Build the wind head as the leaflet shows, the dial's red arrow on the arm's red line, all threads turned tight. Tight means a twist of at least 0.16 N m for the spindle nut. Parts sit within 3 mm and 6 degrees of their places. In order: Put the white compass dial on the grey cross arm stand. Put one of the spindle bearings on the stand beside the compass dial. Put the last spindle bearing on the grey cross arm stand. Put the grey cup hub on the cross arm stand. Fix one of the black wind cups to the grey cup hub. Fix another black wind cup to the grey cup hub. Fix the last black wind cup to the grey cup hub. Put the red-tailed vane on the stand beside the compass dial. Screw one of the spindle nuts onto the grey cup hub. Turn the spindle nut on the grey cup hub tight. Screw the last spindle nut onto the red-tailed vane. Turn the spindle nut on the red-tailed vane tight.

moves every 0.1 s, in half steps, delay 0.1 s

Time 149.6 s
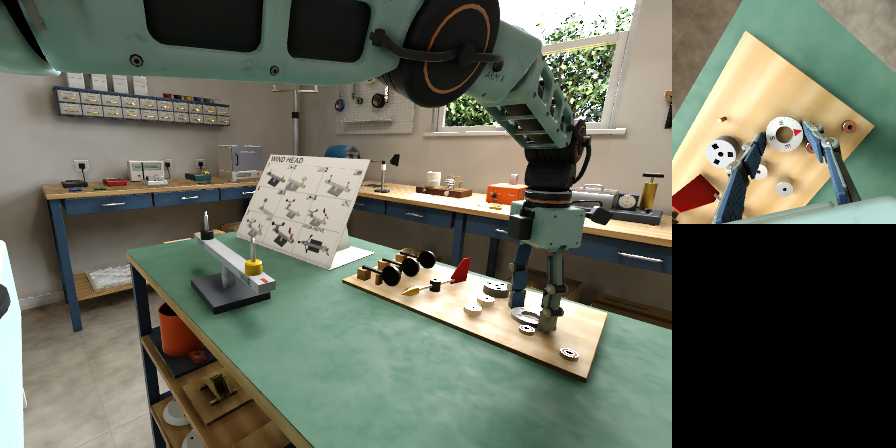C513 R585565380504600500510500401060e515477326

hold
hold
hold
hold
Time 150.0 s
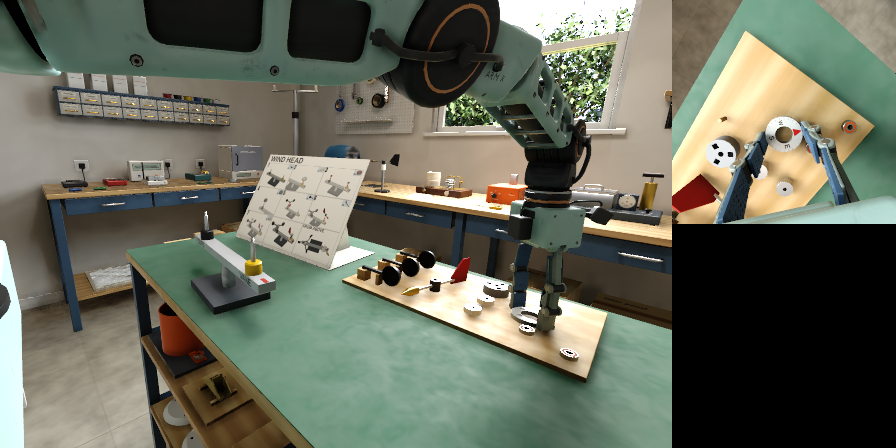C513 R585565380504600500510500400058e515477326

R500482500
R500460500
R500436500
R498424499
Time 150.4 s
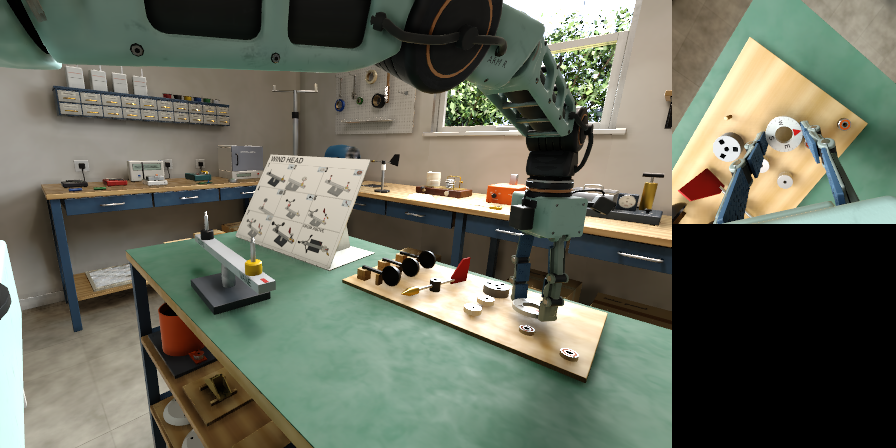C513 R585557380504600500510500401058e515473326

R496406499
R487400499
R471400501
R451410499499498502500
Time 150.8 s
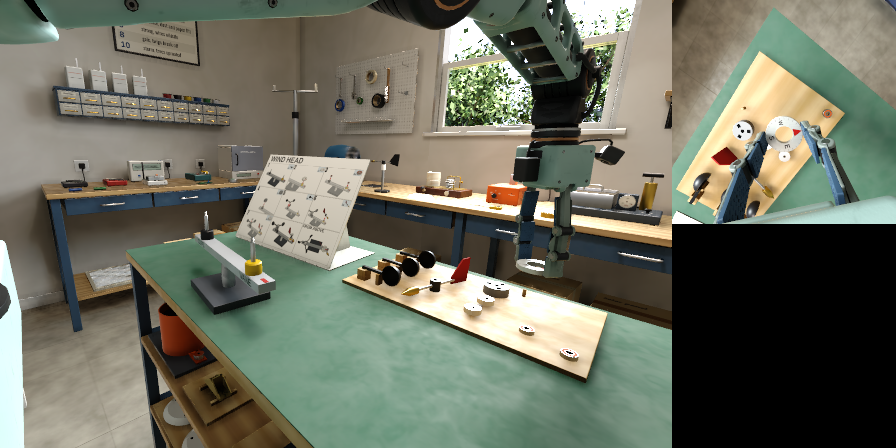C513 R582537380504600501510500401058e513459323

R428426498499492502500
R409448497500488502500
R399470497500486502500
R393486498500484502500
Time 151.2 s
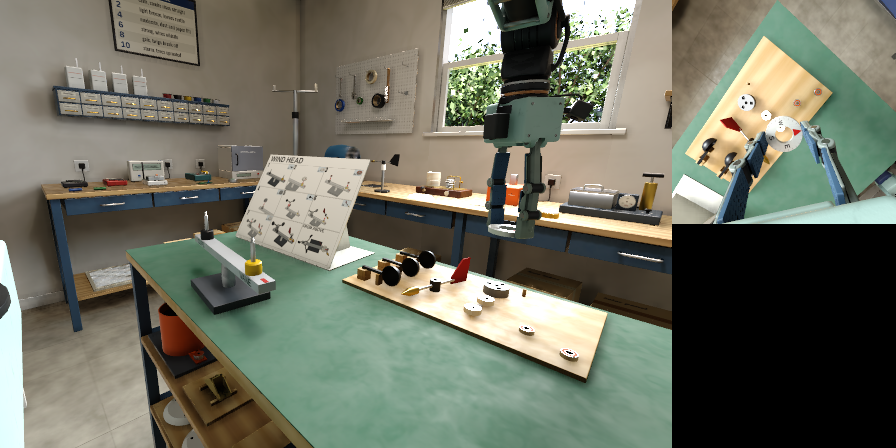C513 R567525380504600501516500401058e507441317

R393496498499484502500
R393500498499484502500
R393500498500484502500
R393500498500484502500
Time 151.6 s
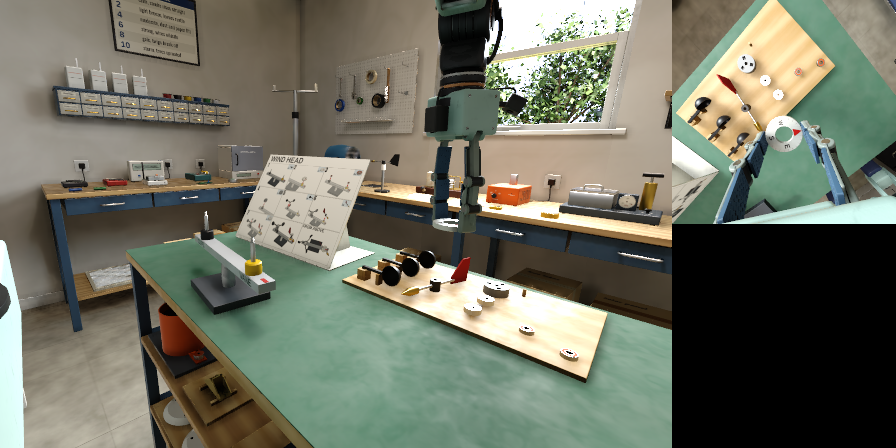C513 R543524380504600501528500404058e497425311

R390498497499484502500
R390498497499484502500
R393498498499484502500
R391500499500484502500
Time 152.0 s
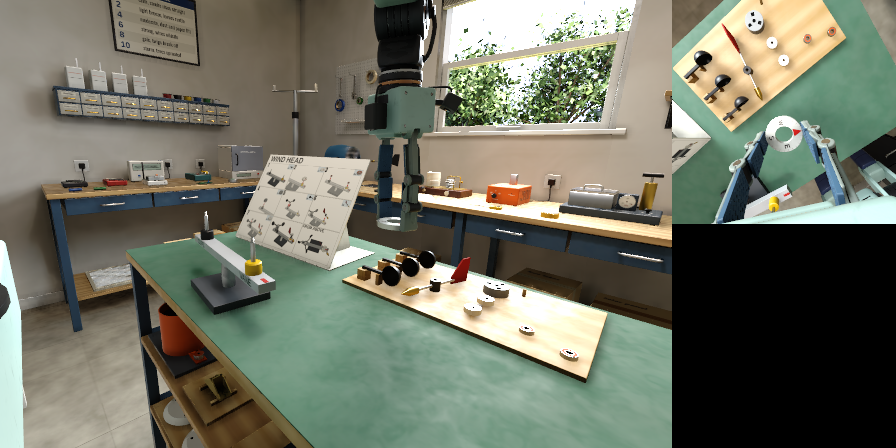C513 R520524379504600501540500408058e486415308

R391500499500484502500
R391500499500484502500
R393498498499484502500
R391498499499484502500
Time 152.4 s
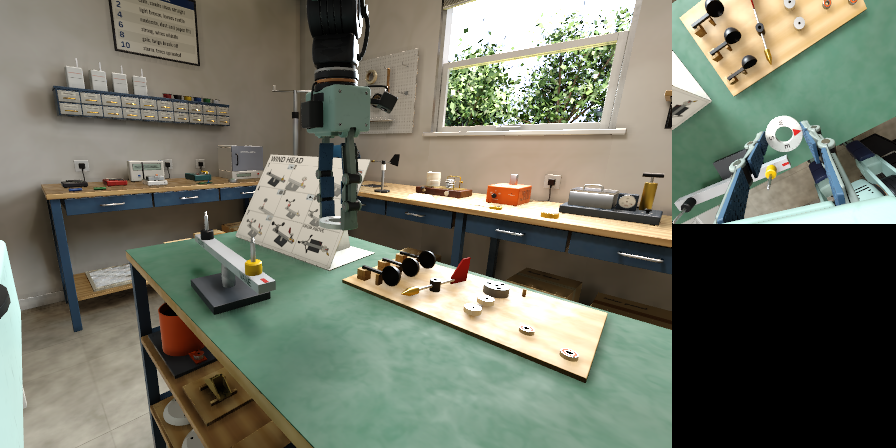C513 R493524379503600502552500414058e473407306

R393498498500484500500
R399500497500486500500
R409502499499486502500
R428506498499490502500
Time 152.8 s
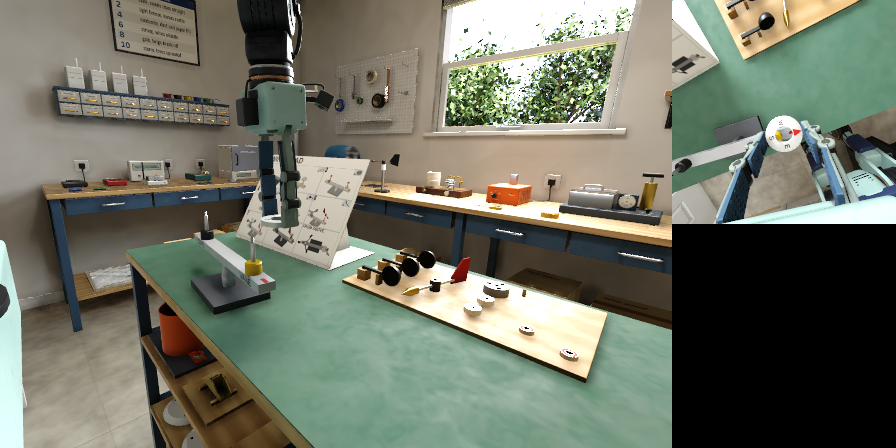C513 R471524378504600502561499421058e465403306

R452512499500494502500
R475514500
R490510500
R496506501
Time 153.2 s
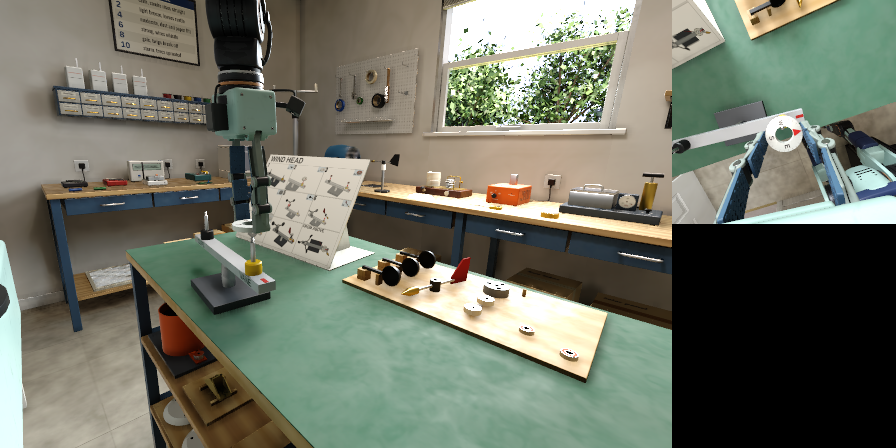C513 R464527378503600502563500422058e463403307

hold
hold
hold
R503516503
R504534507
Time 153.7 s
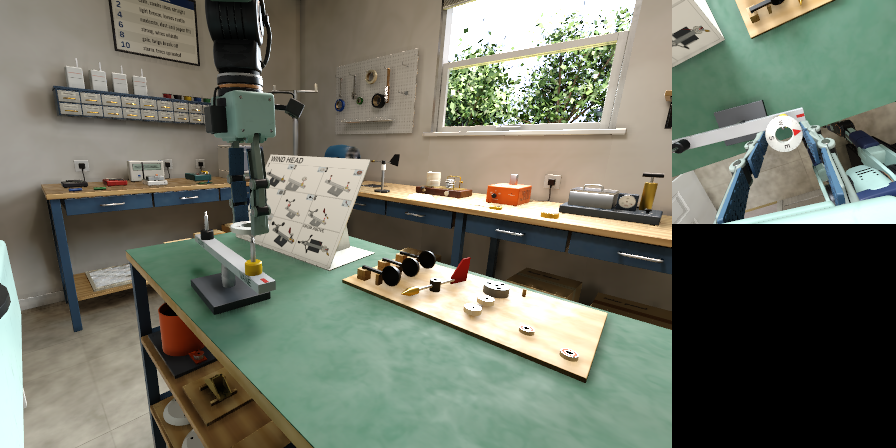C513 R464528378503600502563500422058e464404308

R504544507
R501544504
R500536498
R500526498
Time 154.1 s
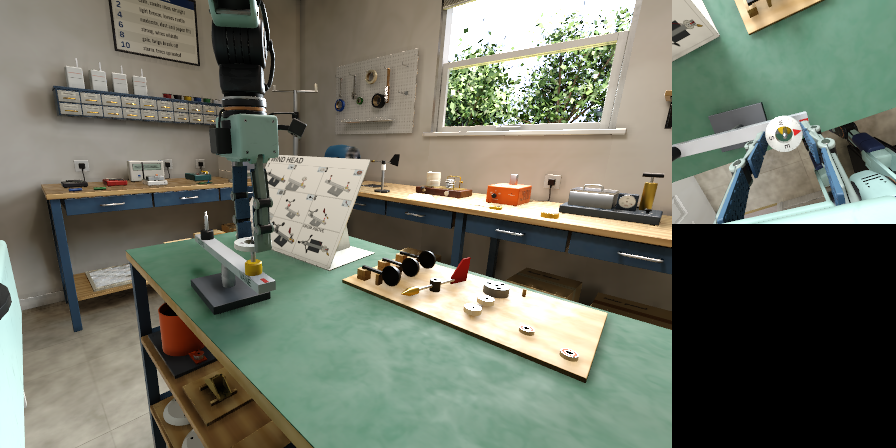C513 R465536379502600502563500422058e468407313

R500514500
hold
hold
hold
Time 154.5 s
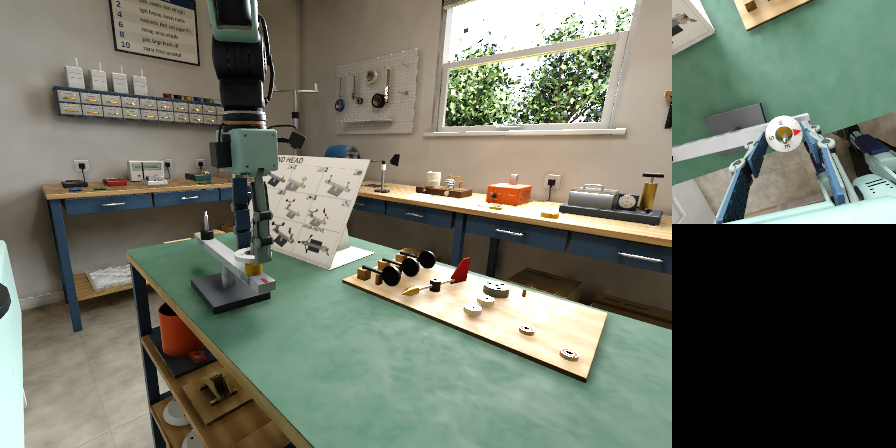C513 R465539379503600502563500422058e469408315

R500502498
R500506500
R500510500
R500512500
R500512500
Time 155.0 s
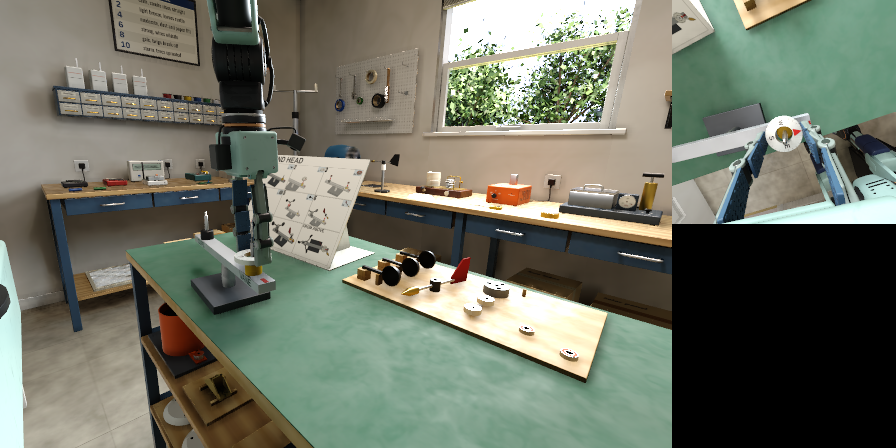C513 R465540379503600502563500422058e469409316

R500510500
R500510500
R500512500
R500512500
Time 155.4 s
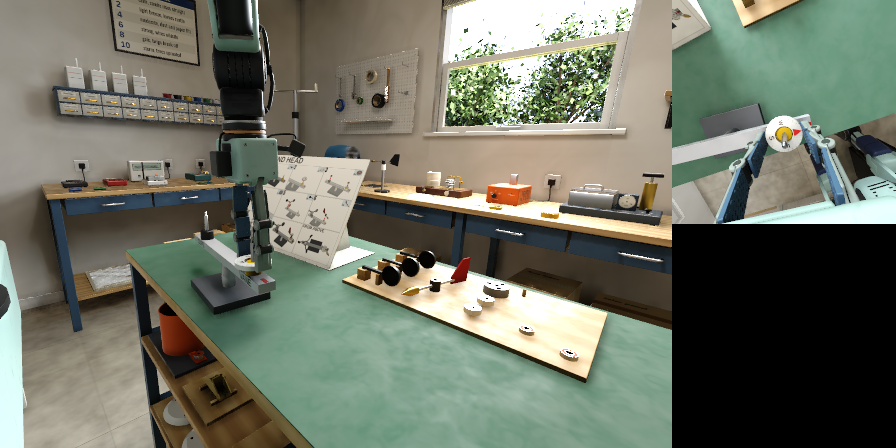C513 R465543379503600502563500422058e470410318

R500510500
R500510500
R500510500
R500512500
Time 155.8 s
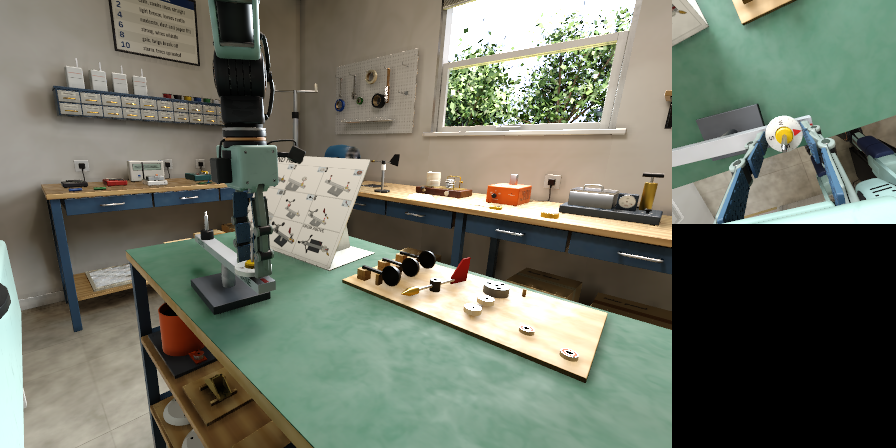C513 R465545379503600502563500422058e471411319

R500512500
R500500500
hold
hold
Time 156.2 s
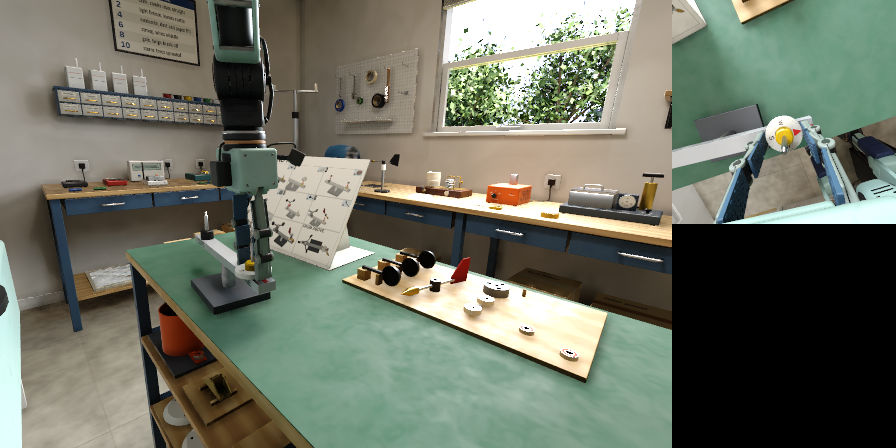C513 R465546379503600502563500422058e471411319

hold
hold
hold
R500500500500500500515
hold
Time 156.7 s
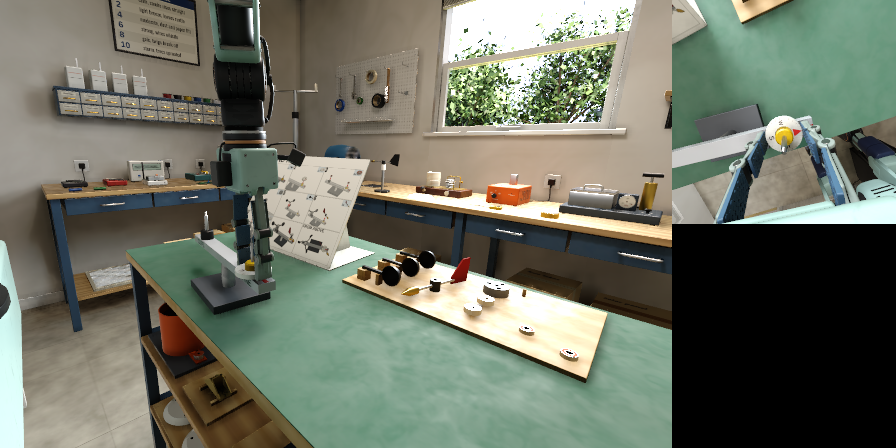C513 R465546379503600502563500422062e471411319

hold
hold
R500496500
R500476500
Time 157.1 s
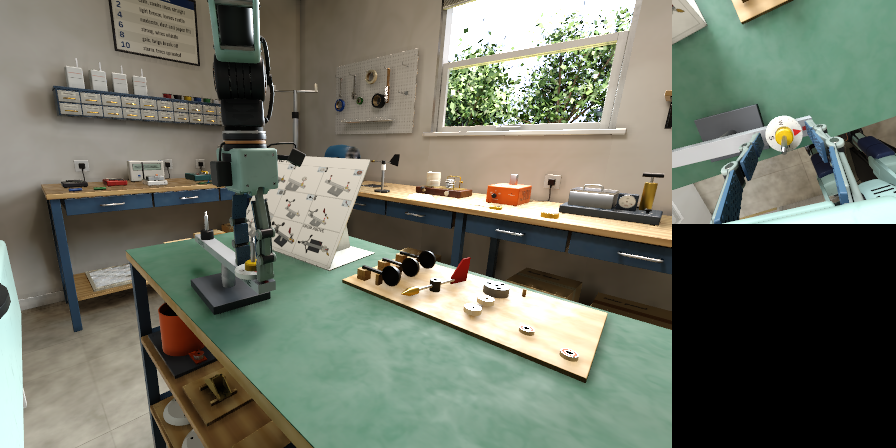C513 R465546379503600502563500422074e471411319

R502452501
R506430501
R518422496500502500464
R549438489498506500500
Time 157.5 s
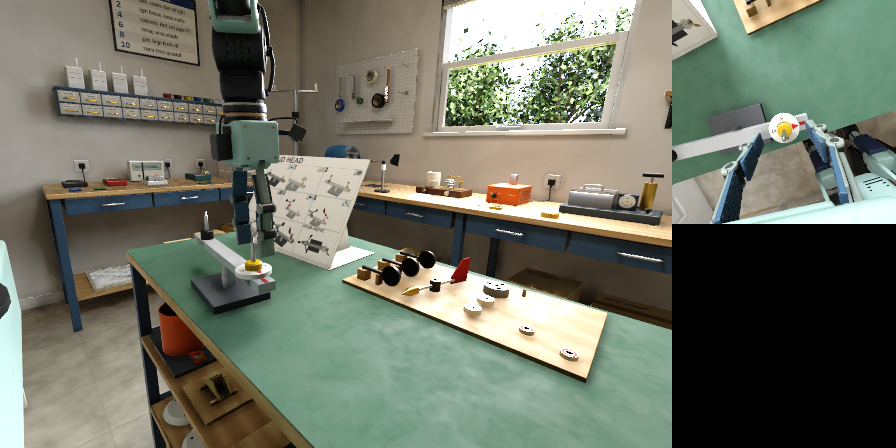C513 R466532379503600503562500422073e467405310

R582462483499512502500
R602484480499516502500
R606496477498518500500
R607500475498518500500
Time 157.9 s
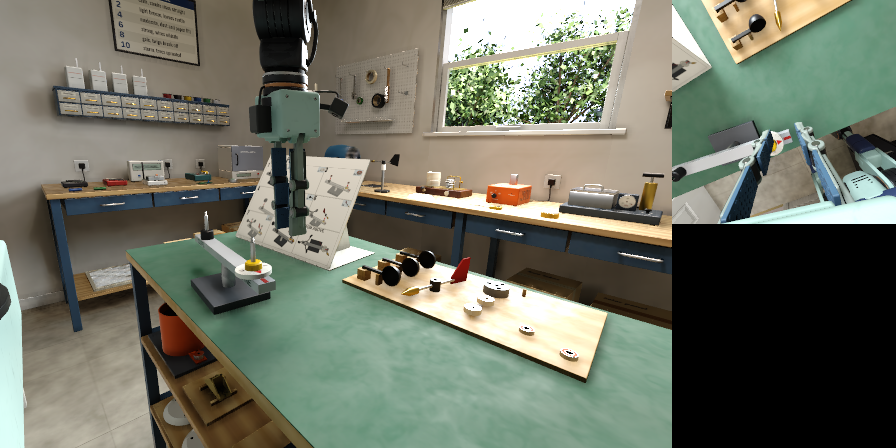C513 R483527375502600502555500417037e469405305

R608500477500518500500
R610502476500518500500
R606502477500518500500
R608502477498518499500
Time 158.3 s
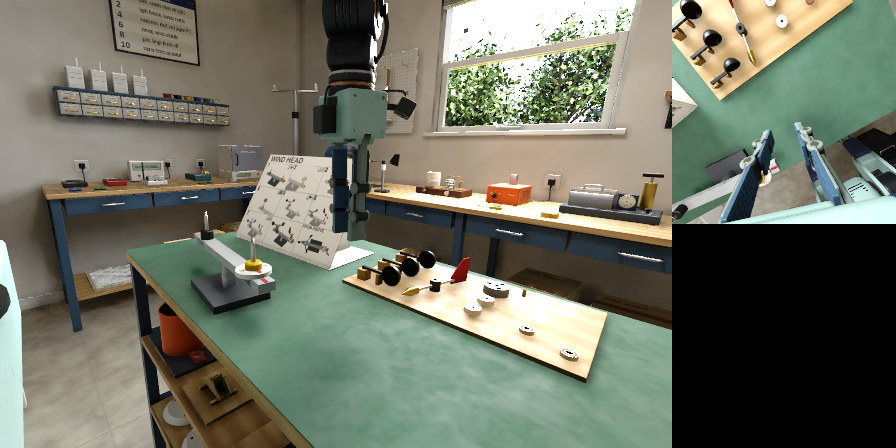C513 R506527370501600501544501410038e477408302

R608500477498518499500
R606500477500518500500
R608500477500518500500
R608502477500518498500
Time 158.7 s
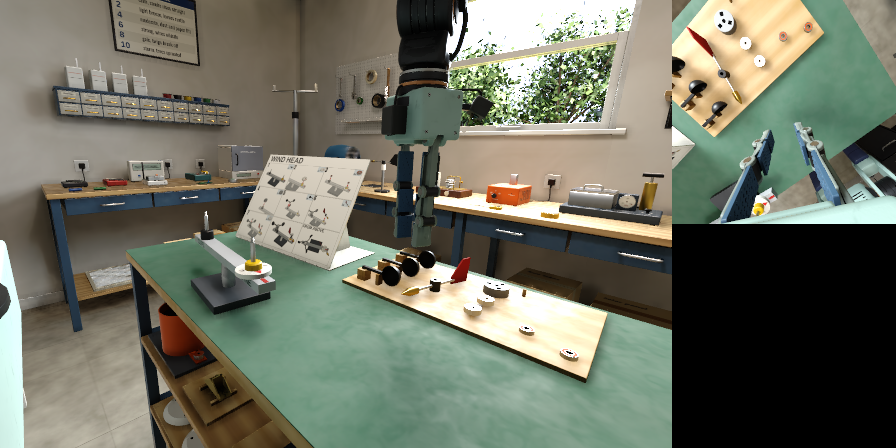C513 R529527365500600500531500405038e487413301

R606502479500518498500
R606502477500518500500
R608506477500518500500
R606514477500518498500
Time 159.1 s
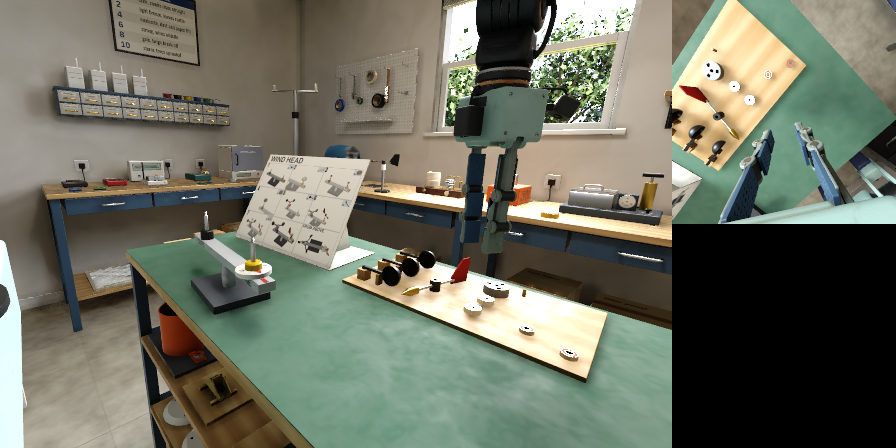C513 R555527359499600500516500401038e500424301

R602526480500518498500
R594544482500516498500
R584562482500512498500
R565580487
